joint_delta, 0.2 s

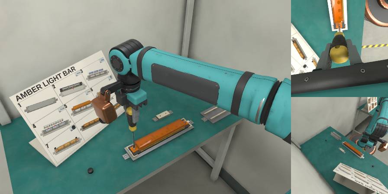R joints -13 -14 109 0 85 -81, 498 100 202, 0 0 -100, -100 -6 0, 31. Camera 26 399 732, 62 -47 -63, -61 -79 -1

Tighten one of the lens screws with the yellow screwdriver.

R500500504500495499490
